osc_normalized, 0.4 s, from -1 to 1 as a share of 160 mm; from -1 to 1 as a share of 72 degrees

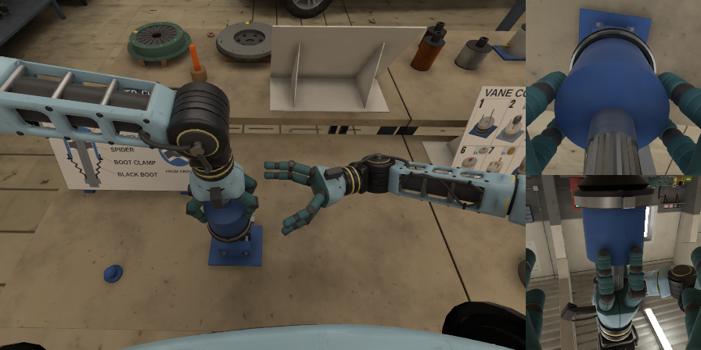R 359 -57 230, -18 98 0, -98 -18 0, 112, tips 19 -66 131, 19 66 131, -19 66 131, -19 -66 131. L 338 48 242, 0 0 -100, 3 -100 0, 65, tips 19 39 131, 19 -41 131, -19 -41 131, -19 39 131. Base. Head -4 56. Camera 127 -6 662, 55 -4 -83, -8 -100 0

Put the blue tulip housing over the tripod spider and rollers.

[0.002, -0.366, 0.004, 0.000, 0.000, 0.000, -1.00, 0.000, 0.000, 0.000, 0.000, 0.000, 0.000, 0.000, 0.000, 0.000, 0.000, 0.000, 0.000, 0.002, 0.004, 0.134, 0.000, 0.000, 0.000, -0.37, 0.004, 0.183, 0.023, 0.000, -0.256, 0.044, 0.000, -0.261, 0.048, 0.000, 0.252, 0.050, 0.000, 0.000, 0.000, 0.000, 0.000]
